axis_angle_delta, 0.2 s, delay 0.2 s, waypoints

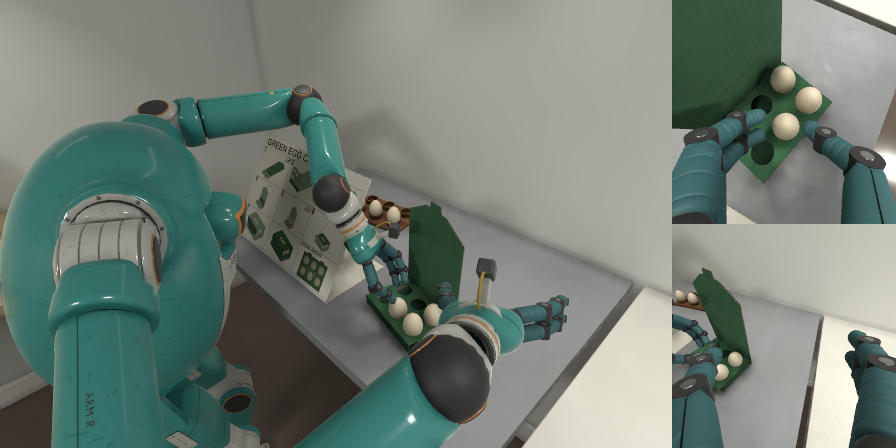R 506 -362 254, 71 60 -37, 68 -72 15, 126, tips 0 -75 145, 12 74 147, -12 74 146. L 457 -127 95, 43 -34 -84, -65 -76 -1, 39, tips 0 29 146, 12 -27 147, -12 -27 147. Base. Camera 204 -693 644, 20 82 -54, 96 -27 -6

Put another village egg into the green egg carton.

right position: 0.0 0.1 0.0; rotation: -0.02 0.40 -0.92 0.4; thumb: 0.0 -0.1 0.0; index: 0.0 0.0 0.0; middle: 0.0 0.0 0.0
left position: 0.2 2.7 9.8; rotation: -0.21 0.98 -0.04 0.1; gripper: 3.9; thumb: 0.0 0.0 0.0; index: 0.0 0.0 0.0; middle: 0.0 0.0 0.0
base: 0.0 0.0 0.0
